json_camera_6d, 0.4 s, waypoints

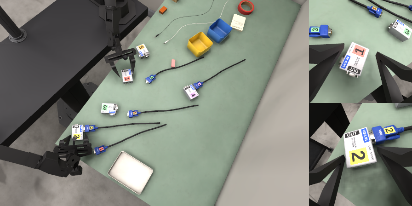R -352 157 957, -12 -44 89, 99 -7 9, 66. L -143 -149 1035, 22 86 46, -93 33 -18, 66. Camera 992, 7 -33 -94
{"right": {"position": [-0.352, 0.157, 0.957], "rotation": [-0.024, -0.893, -0.449, 0.993, -0.074, 0.095], "gripper": 0.066}, "left": {"position": [-0.143, -0.149, 1.035], "rotation": [0.306, 0.391, -0.868, -0.927, 0.331, -0.178], "gripper": 0.066}}

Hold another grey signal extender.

{"right": {"position": [-0.352, 0.157, 0.957], "rotation": [-0.024, -0.893, -0.449, 0.993, -0.074, 0.094], "gripper": 0.066}, "left": {"position": [-0.140, -0.126, 1.072], "rotation": [0.305, 0.396, -0.866, -0.928, 0.329, -0.176], "gripper": 0.066}}
